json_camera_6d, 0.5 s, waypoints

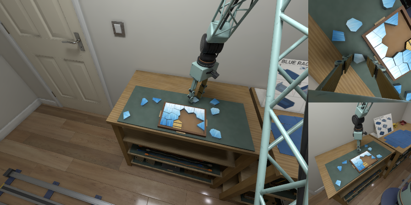R 263 -39 881, 0 68 73, -85 39 -36, 63. Camera 674, 0 -68 -73
{"arm": {"position": [0.263, -0.039, 0.881], "rotation": [0.529, 0.620, -0.580, -0.849, 0.385, -0.362], "gripper": 0.063}}

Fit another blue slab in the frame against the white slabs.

{"arm": {"position": [0.263, -0.032, 0.889], "rotation": [0.528, 0.622, -0.578, -0.849, 0.387, -0.360], "gripper": 0.063}}
